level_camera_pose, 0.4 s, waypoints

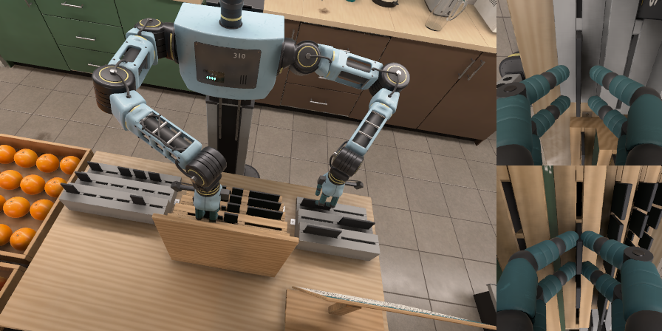R -45 720 343, 0 100 1, 11 -1 99, 0, tips 19 -8 130, 19 9 130, -19 7 131, -19 -9 130. L 340 838 464, 0 100 0, -14 0 -99, 19, tips 19 18 131, 19 -18 131, -19 -17 131, -19 18 131. Base. Camera 1754, 7 82 57, 100 -9 0
R489680336500600501511499599000t500500500i500500500m500500500r500500500 L585710366500600500486500401019t500500500i500500500m500500500r500500500 B500500500

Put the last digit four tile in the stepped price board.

R489680336500600501512499599008t500495500i500505500m500505500r500495500
